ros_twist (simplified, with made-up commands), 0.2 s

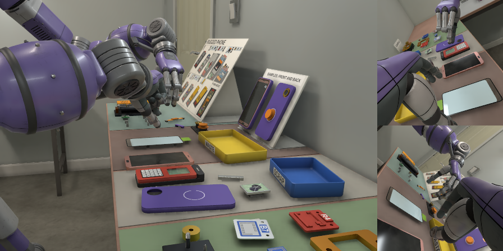R 396 -143 109, 42 37 -83, 21 85 49, 10, tips 15 29 125, 15 64 125, 6 44 74, -10 41 66. L 454 43 108, -12 -15 -98, -14 98 -13, 83, tips 15 2 125, 24 -96 126, 6 -96 125, -10 -40 66. Base. Camera 262 -834 268, 28 93 -25, 96 -28 1

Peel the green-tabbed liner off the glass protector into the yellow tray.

right_twist: {linear: {x: -0.003, y: 0.001, z: -0.001}, angular: {x: 0.11, y: 0.13, z: 0.08}}
right_gripper: {position: 0.010}
right_thumb: {thumb_x: 0.000, thumb_y: 0.000, thumb_z: 0.000}
right_index: {index_x: 0.000, index_y: 0.000, index_z: 0.000}
right_middle: {middle_x: 0.000, middle_y: 0.000, middle_z: 0.000}
right_ring: {ring_x: 0.000, ring_y: 0.000, ring_z: 0.000}
left_twist: {linear: {x: -0.012, y: -0.011, z: -0.034}, angular: {x: 0.29, y: -0.27, z: -0.34}}
left_gripper: {position: 0.083}
left_thumb: {thumb_x: 0.000, thumb_y: 0.000, thumb_z: 0.000}
left_index: {index_x: 0.000, index_y: 0.000, index_z: 0.000}
left_middle: {middle_x: 0.000, middle_y: 0.000, middle_z: 0.000}
left_ring: {ring_x: 0.000, ring_y: 0.000, ring_z: 0.000}
cmd_vel: {linear: {x: 0.000, y: 0.000}, angular: {z: 0.00}}
